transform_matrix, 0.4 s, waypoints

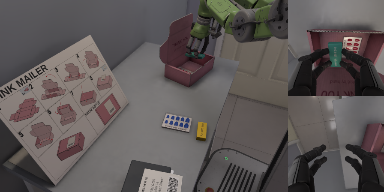R 411 -298 121, 0 0 -100, 0 100 0, 50, tips 19 -33 147, 18 33 147, -18 33 147, -18 -34 147. L 408 -88 95, 10 -1 -99, 11 99 0, 29, tips 19 20 146, 18 -24 146, -18 -19 146, -18 18 145. Base. Camera 33 893 612, 45 -66 -60, -83 -56 0
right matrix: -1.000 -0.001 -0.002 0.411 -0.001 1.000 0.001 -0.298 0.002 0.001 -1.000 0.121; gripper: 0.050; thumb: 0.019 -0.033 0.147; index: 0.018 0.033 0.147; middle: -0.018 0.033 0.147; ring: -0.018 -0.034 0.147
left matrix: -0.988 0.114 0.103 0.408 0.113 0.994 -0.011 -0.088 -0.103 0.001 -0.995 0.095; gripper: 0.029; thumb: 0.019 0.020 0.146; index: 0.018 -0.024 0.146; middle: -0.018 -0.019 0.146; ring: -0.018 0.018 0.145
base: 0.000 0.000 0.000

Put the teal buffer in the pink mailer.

right matrix: -1.000 -0.001 -0.002 0.411 -0.001 1.000 0.001 -0.299 0.002 0.001 -1.000 0.121; thumb: 0.019 -0.034 0.147; ring: -0.018 -0.033 0.147
left matrix: -0.988 0.114 0.104 0.417 0.113 0.994 -0.012 -0.089 -0.105 0.000 -0.994 0.049; gripper: 0.014; thumb: 0.019 0.007 0.141; index: 0.018 -0.005 0.139; middle: -0.018 -0.001 0.139; ring: -0.018 0.002 0.139
